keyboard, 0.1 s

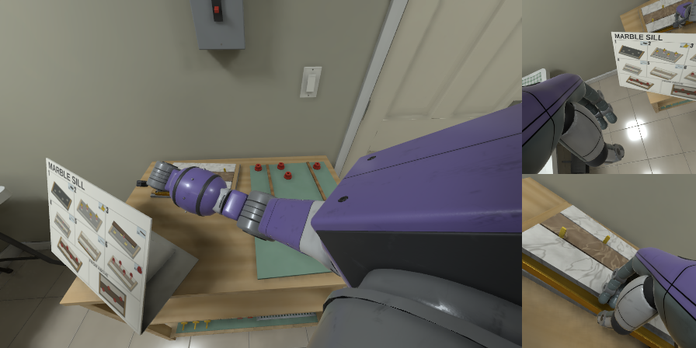R -273 513 474, -1 100 5, 5 -5 100, 11, tips 15 34 124, 24 58 125, 6 62 125, -10 43 55. L -563 46 23, 14 91 -40, 30 -42 -85, 30, tips 15 -24 125, 23 -69 125, 6 -69 125, -10 -40 66. Base. Head -49 41. Camera 549, 0 66 75, 100 0 0

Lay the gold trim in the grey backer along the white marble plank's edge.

R> a1 r3 s5 k1 index 0 1 0 ring 0 0 1 L> x1
